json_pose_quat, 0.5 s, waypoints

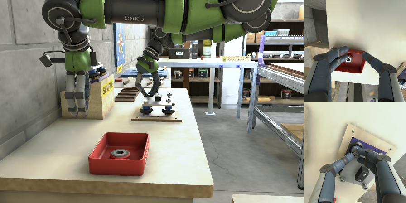R 582 -91 68, -2 0 -100, -67 -74 1, 6, tips 0 -12 144, 12 12 146, -12 11 145. L 562 366 125, 0 0 -100, 38 -93 0, 32, tips 0 25 145, 12 -25 146, -12 -25 147. Base. Camera 176 871 291, 36 -90 -24, -93 -37 0
{"right": {"position": [0.582, -0.091, 0.068], "rotation": [0.004, 0.932, -0.362, -0.007], "gripper": 0.006, "thumb": [0.000, -0.012, 0.144], "index": [0.012, 0.012, 0.146], "middle": [-0.012, 0.011, 0.145]}, "left": {"position": [0.562, 0.366, 0.125], "rotation": [0.002, 0.982, 0.191, 0.000], "gripper": 0.032, "thumb": [0.000, 0.025, 0.145], "index": [0.012, -0.025, 0.146], "middle": [-0.012, -0.025, 0.147]}, "base": [0.000, 0.000, 0.000]}

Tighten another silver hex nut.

{"right": {"position": [0.584, -0.091, 0.070], "rotation": [-0.003, 0.836, -0.549, -0.002], "gripper": 0.000, "thumb": [0.000, -0.001, 0.140], "index": [0.012, 0.003, 0.142], "middle": [-0.012, 0.005, 0.143]}, "left": {"position": [0.562, 0.367, 0.125], "rotation": [0.002, 0.981, 0.196, -0.002], "middle": [-0.012, -0.024, 0.146]}}
